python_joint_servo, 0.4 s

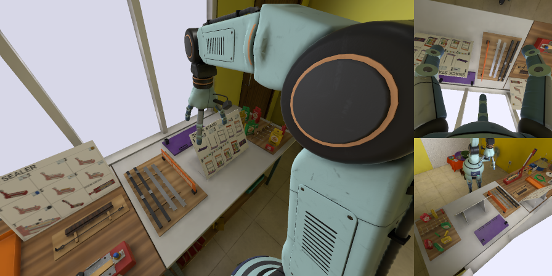R joints -5 9 86 0 81 -85, 461 37 1253, 0 0 -100, 0 100 0, 142, tips 0 -82 147, 71 41 147, -71 41 147. Torso joints 317. Base. Camera 46 180 1578, 71 -26 -66, -35 -94 0
arm.servo_j([-0.084, 0.158, 1.494, -0.007, 1.412, -1.486])
arm.gripper.move(0.142)
arm.move_thumb(0.000, -0.082, 0.147)
arm.move_index(0.071, 0.041, 0.147)
arm.move_middle(-0.071, 0.041, 0.147)
torso.move(0.317)
base.move(0.000, 0.000, 0.000)

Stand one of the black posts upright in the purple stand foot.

arm.servo_j([-0.083, 0.169, 1.483, -0.006, 1.415, -1.487])
base.move(0.019, -0.001, 0.070)
